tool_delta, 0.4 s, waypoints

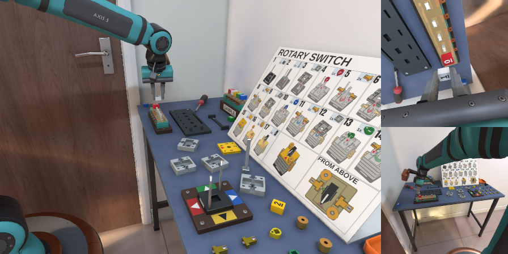R -128 248 863, -7 95 31, -98 0 -21, 23. Camera 1119, 0 40 91, 100 0 0

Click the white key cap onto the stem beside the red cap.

R538510491496500489489
